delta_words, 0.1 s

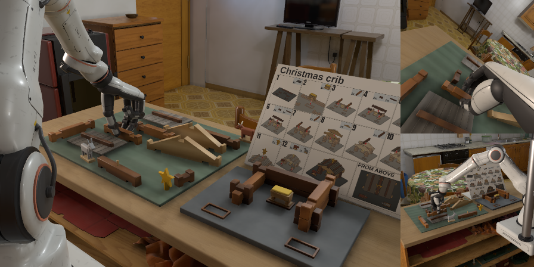R -244 462 1113, -1 100 0, 61 0 79, 18, tips 22 46 177, 34 86 178, 9 85 178, -14 57 94, -30 56 85. Base. Camera 502, 0 39 92, 100 -1 0

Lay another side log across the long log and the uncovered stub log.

R right 0 close 15t499500500i500501500m500499499r500500500l500500499 B500500500
